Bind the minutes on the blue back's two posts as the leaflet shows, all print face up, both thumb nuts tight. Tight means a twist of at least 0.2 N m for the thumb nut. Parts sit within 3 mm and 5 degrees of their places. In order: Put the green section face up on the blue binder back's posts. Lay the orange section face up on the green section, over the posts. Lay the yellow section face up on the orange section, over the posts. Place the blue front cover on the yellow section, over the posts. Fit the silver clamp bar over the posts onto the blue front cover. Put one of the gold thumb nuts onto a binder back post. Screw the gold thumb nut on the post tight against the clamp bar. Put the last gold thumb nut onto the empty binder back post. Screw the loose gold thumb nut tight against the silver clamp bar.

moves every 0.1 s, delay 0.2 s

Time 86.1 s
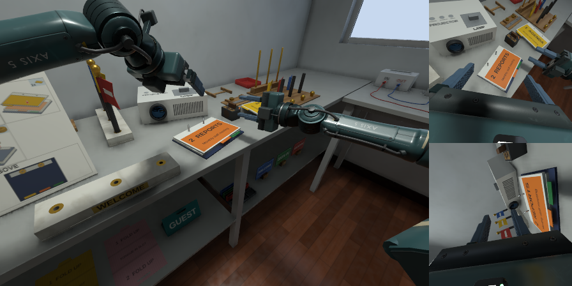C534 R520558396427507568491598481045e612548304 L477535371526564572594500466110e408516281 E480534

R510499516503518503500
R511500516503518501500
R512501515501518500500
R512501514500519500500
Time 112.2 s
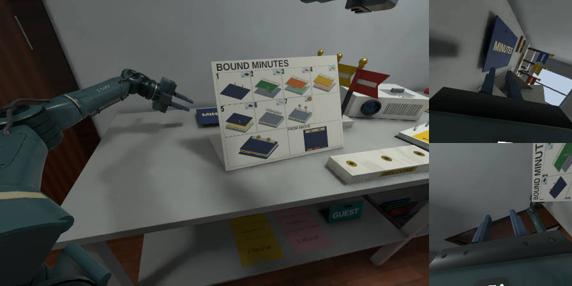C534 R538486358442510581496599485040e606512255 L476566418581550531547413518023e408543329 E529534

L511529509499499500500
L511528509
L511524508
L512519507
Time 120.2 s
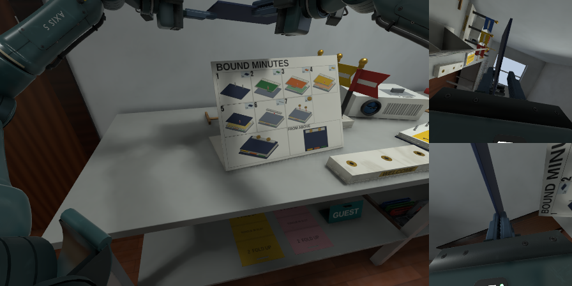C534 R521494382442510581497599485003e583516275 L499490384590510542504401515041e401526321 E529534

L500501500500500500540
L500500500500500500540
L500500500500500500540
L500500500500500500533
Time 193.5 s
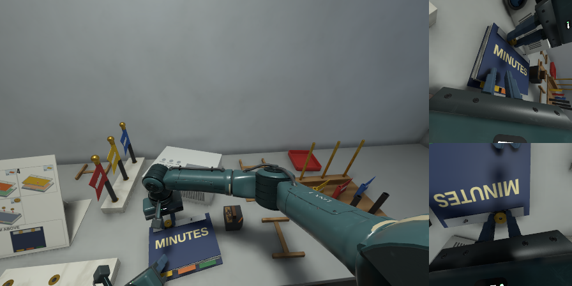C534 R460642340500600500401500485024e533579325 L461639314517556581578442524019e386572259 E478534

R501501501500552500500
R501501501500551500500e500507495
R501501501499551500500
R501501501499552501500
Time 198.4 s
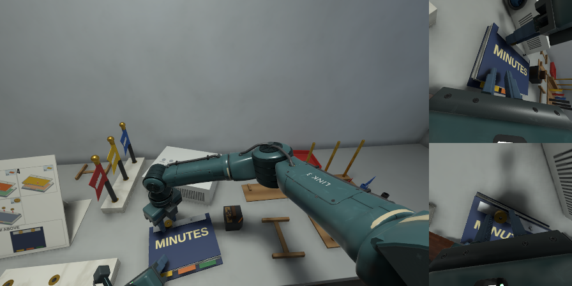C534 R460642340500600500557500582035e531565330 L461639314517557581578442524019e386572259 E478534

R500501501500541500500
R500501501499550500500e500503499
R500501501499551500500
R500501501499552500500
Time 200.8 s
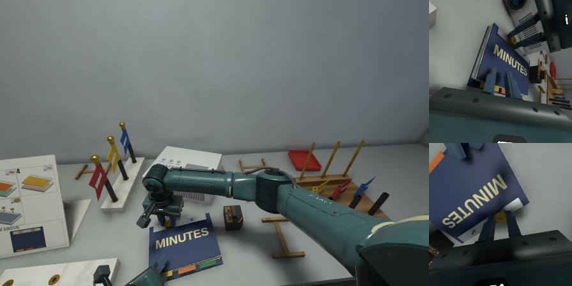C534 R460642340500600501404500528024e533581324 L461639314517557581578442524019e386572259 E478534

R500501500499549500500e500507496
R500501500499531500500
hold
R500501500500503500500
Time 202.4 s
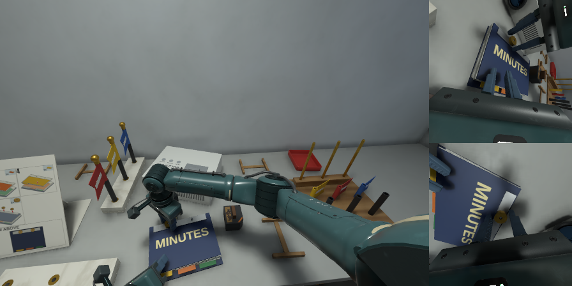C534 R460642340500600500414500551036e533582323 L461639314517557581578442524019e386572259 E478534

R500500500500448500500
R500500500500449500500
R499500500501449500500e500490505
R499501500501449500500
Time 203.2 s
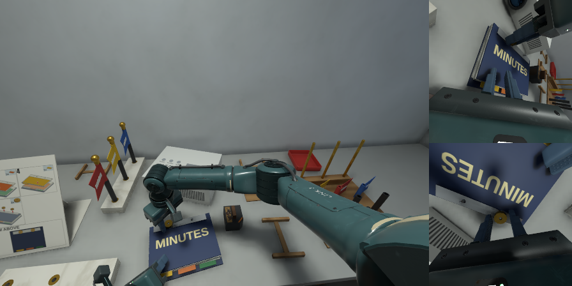C534 R460642340500600500458500409036e533574327 L461639314517557581578442524019e386572259 E478534

R499500500500449500500
R499500500500449499500
R500500501501448499500
R500500500501448500500e499492503
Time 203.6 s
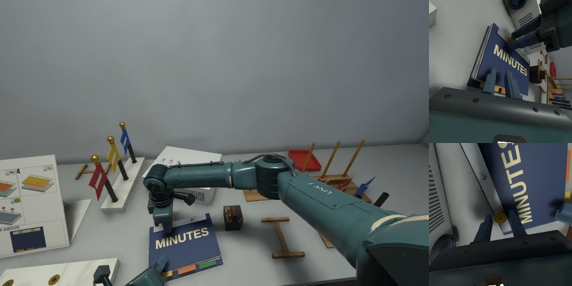C534 R460642340500600500534500406036e532572328 L461639314517557581578442524019e386572259 E478534

R500500500500449500500
R499500500500449500500
R499500500501448500500
R500500500501448500500
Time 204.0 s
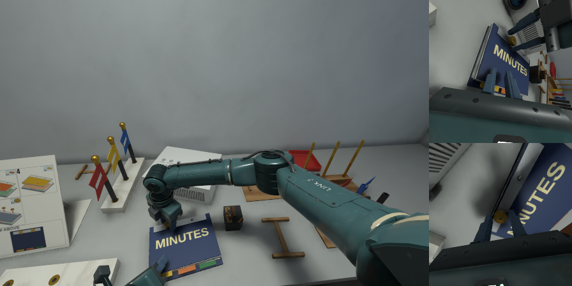C534 R460643340500600500586500449036e532569329 L461639314517557581578442524019e386572259 E478534

R500501501500448500500e499493502
R500501501500448500500
R499500500501452500500
R500500499500470500500
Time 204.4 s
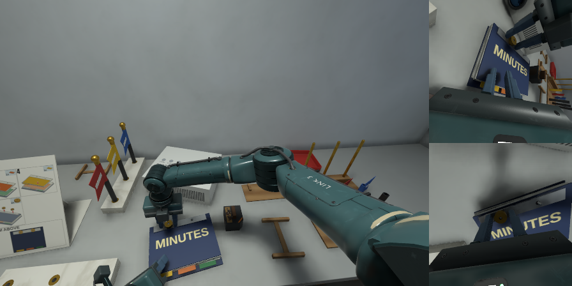C534 R460643340500600500597500525036e532567330 L461639314517557581578442524019e386572259 E478534

R500500500500489500500
hold
hold
R500500501500500500464
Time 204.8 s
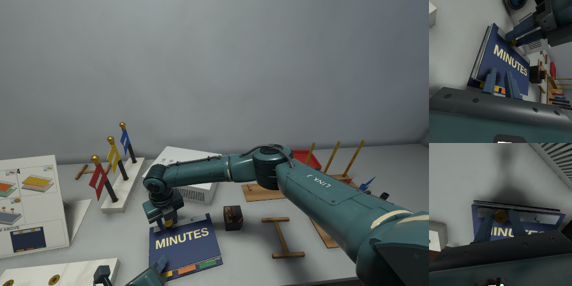C534 R460643340500600500582500558036e532566330 L461639314517557581578442524019e386572259 E478534

R501501501500503500500
R501501501500521500500
R500501500499540500500e499501500
R500501500499549500500
R500500501500550500500
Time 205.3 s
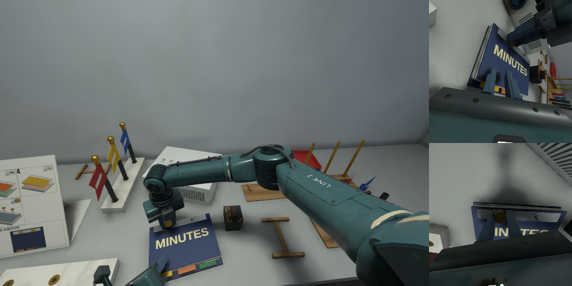C534 R460643340500600500592500539026e532566330 L461639314517557581578442524019e386572259 E478534

R500500500499551500500
R500500500499547500500
R500501501500529500500
R500500501500510500500
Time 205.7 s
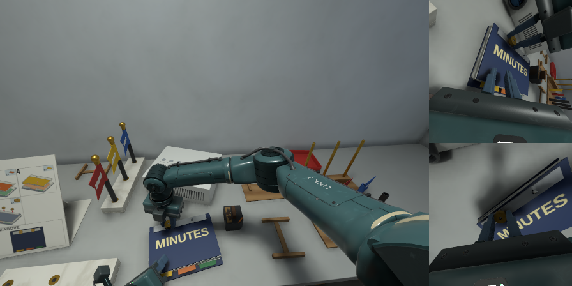C534 R460642340500600500597500475025e532568330 L461639314517557581578442524019e386572259 E478534

hold
hold
R500500501500523500500
R501501501499544500500e501503499
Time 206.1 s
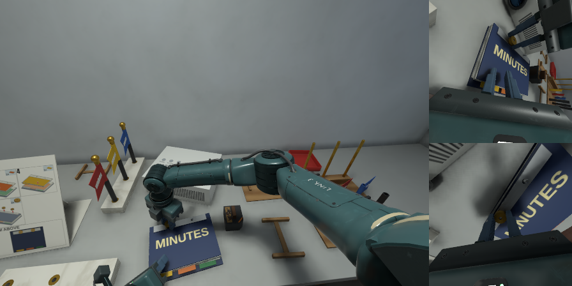C534 R460642340500600500587500451024e532569329 L461639314517557581578442524019e386572259 E478534

R501501501499551500500
R501501500499552500500
R500500500499552500500
R500500500499553500500e501505498
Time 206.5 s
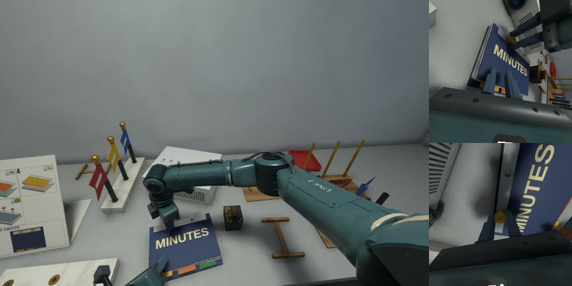C534 R460643340500600500545500411024e533571328 L461639314517557581578442524019e386572259 E478534

R500500501499552500500
R500501501500552500500
R500501501500552500500
R500501501500548500500
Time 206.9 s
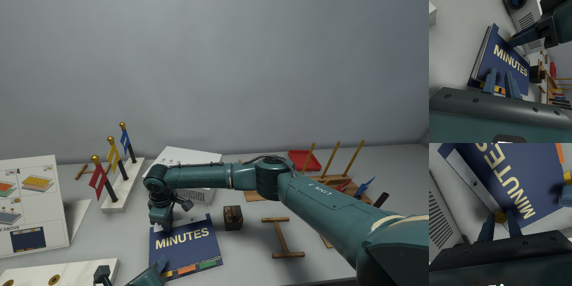C534 R460642340500600500479500402027e533573328 L461639314517557581578442524019e386572259 E478534

R500501501499530500500e501502499
hold
R500500501500502500500
hold
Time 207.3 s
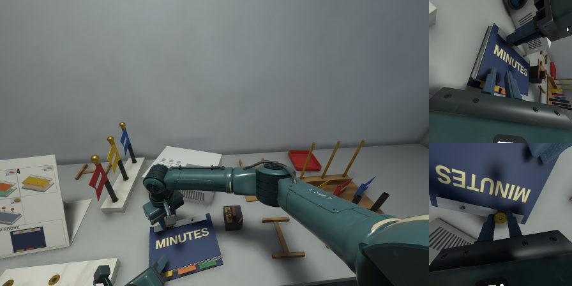C534 R460642340500600500425500434026e533576327 L461639314517556581578442524019e386572259 E478534

R500500501500501500516
hold
R500501500
hold
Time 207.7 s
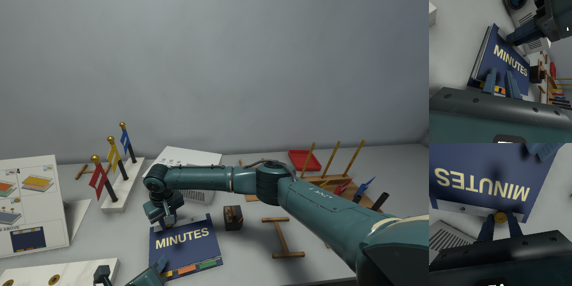C534 R460642340500600500424500435037e533576327 L461639314517557581578442524020e386572259 E478534

hold
hold
R500483500
R502468499
R514472495
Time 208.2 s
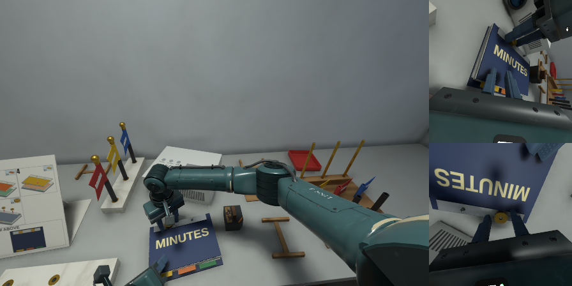C534 R460642340500600500424500435042e534575327 L461639314517557581578442524019e386572259 E478534

R528484490500500500500
R539488487
R545487484
R548486485e549492501
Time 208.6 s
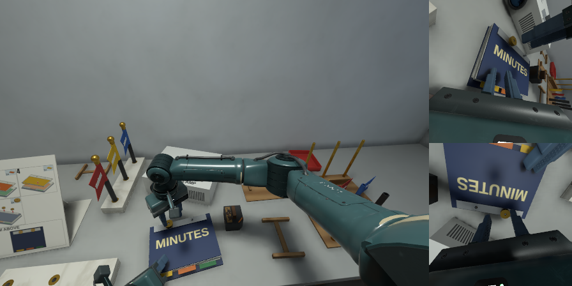C534 R469631337500600500424500435042e546572330 L461639314517557581578442524019e386572259 E478534

R550488489
R551491497
R551494505
R551497514
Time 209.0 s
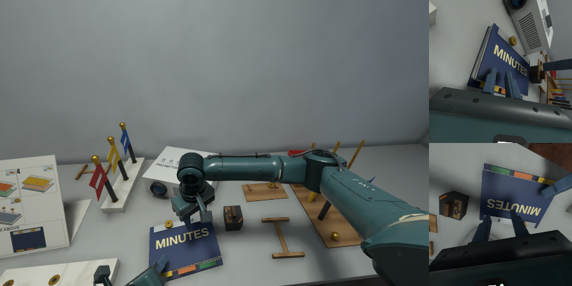C534 R490625332499600500424500436042e568569329 L461639314517557581578442524019e386572259 E478534

R549499520500501499500
R547500522
R546500524
R546500526500500500500
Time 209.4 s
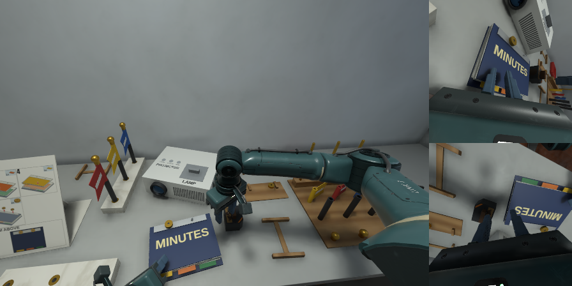C534 R512624338500600500423500436042e588564323 L461639314517557581578442524019e386572259 E478534

R545501526e528485484
R544502528
R542503531
R537506534
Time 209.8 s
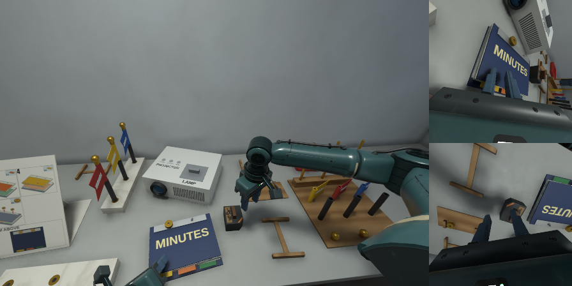C534 R532624349500600500423500436042e600558316 L461639314517557581578442524019e386572259 E478534

R534510539
R529514542
R524516542
R520515539501501500500
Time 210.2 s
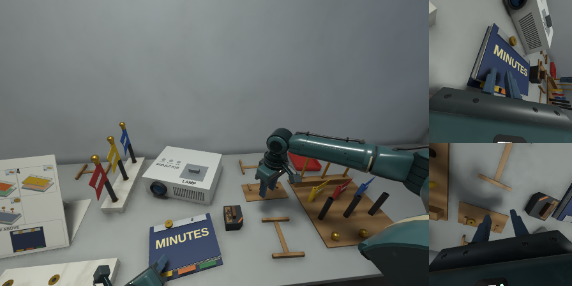C534 R547626363500600499423499436042e602558314 L461639314517557581578442524019e386572259 E478534

R517514535
R514513531
R510510526
R508507519
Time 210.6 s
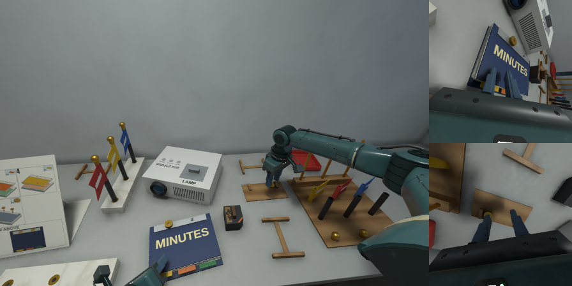C534 R557634382499600499422499437042e594562319 L461639314517557581578442524020e386572259 E478534

R505505513501497499500
R502503506501479499500e495498504
R500501502500461499500e498496502
R500500501500453499500
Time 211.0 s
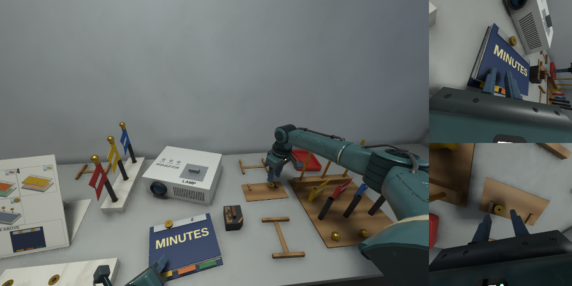C534 R560637389500600500427500432042e589563322 L461639314517557581578442524019e386572259 E478534

R499501500501454500500
R500501500501472500500
R500500500500491500500
hold
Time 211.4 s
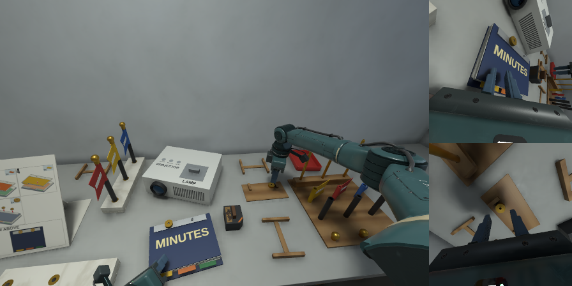C534 R560637389500600500482500402042e589562322 L461639314517557581578442524019e386572259 E478534

hold
hold
R500510500500495500500
R500520500500490499500
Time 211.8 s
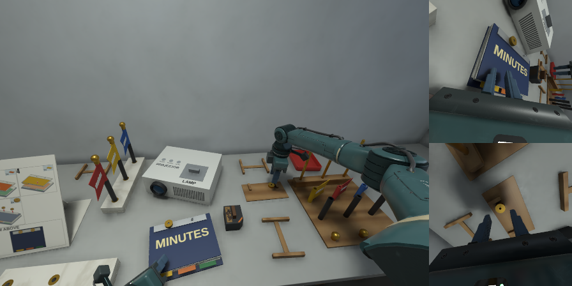C534 R560637389500600500485500401042e589562322 L461639314517557581578442524019e386572259 E478534

R500523500500491499500
R500521501500494500500
R500518500500496500500
R500513500
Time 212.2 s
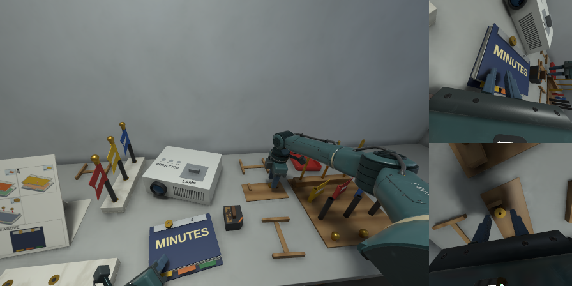C534 R561646389500600500498500400042e586566323 L461639314517557581578442524020e386572259 E478534

R500507500
hold
hold
hold
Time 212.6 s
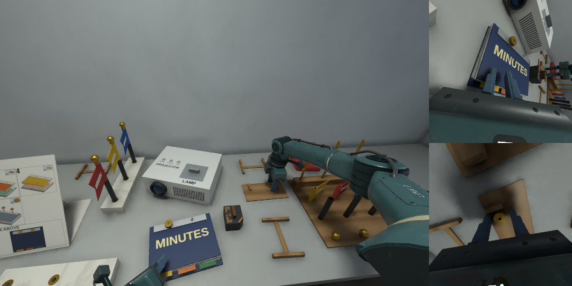C534 R560649389500600500499500400042e585568323 L461639314517557581578442524019e386572259 E478534

R500500500500501500460
R500500500500500500460
R500501501500500500464
hold
hold
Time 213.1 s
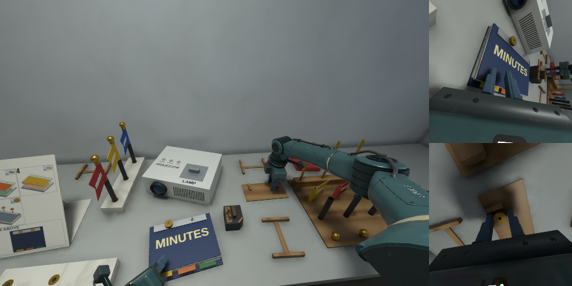C534 R560649389500600500499500400026e585568323 L461639314517557581578442524019e386572259 E478534

hold
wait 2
R500493500
R500485500
R500477500
